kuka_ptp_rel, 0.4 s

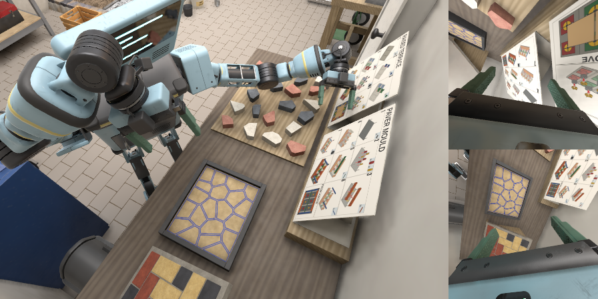R joints 157 8 -76 61 -62 102 -89, 470 12 496, 19 31 -93, 39 85 36, 110. L joints 51 65 35 58 -88 107 124, 429 679 203, 65 -55 -53, 57 81 -14, 110. Torso joints 412. Base. Camera 807 -50 927, -48 28 -83, 52 86 -1

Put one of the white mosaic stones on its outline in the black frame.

L: PTP_REL {A1 4.92, A2 6.97, A3 -16.55, A4 3.44, A5 -3.95, A6 -1.56, A7 -26.55}
